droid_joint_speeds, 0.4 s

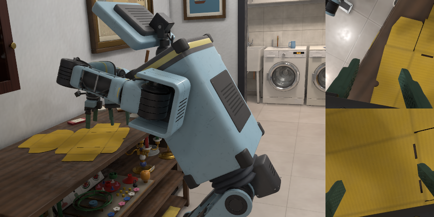R joints 114 32 -86 85 -100 84 -144, 608 -166 881, 16 3 -99, 30 -95 2, 110. L joints 134 -2 -101 95 -76 77 21, 399 -90 917, -1 0 -100, 96 29 -1, 60. Torso joints 377. Base. Camera -366 1176 1344, 39 -89 -25, -92 -39 -5

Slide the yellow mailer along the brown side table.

[-0.22, -0.04, -0.09, -0.09, -0.16, -0.23, -0.01, 0.00, 0.00, 0.00, 0.00, 0.00, 0.00, 0.00, 0.00, 0.45, 0.000, 0.000, 0.000, 0.000]
